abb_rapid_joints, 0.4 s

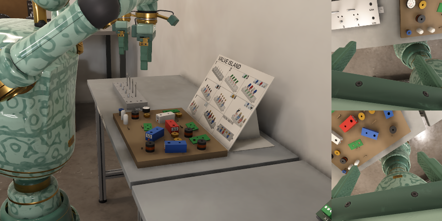R joints 135 10 -94 90 -93 113 -138, 412 10 294, 0 0 -100, 0 -100 0, 110. L joints 42 136 -19 130 163 -96 46, 270 403 261, 1 -3 -100, 3 -100 3, 110. Torso joints 289. Base. Camera 531 -1057 520, -5 94 -34, 100 6 3
T_ROB_R: MoveAbsJ [134.5,10.1,-93.9,89.7,-92.6,113.4,-138.1], vmax, fine, tool0;
T_ROB_R: g_MoveTo 110.0;
T_ROB_L: MoveAbsJ [42.0,136.0,-19.4,130.0,163.0,-96.3,46.2], vmax, fine, tool0;
T_ROB_L: g_MoveTo 110.0;
Set_torso [289.3];
Set_base [0.0,0.0,0.0];

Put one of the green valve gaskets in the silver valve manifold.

T_ROB_L: MoveAbsJ [56.2,120.6,-33.0,126.0,157.8,-106.7,59.1], vmax, fine, tool0;
Set_base [-0.2,-0.1,0.0];
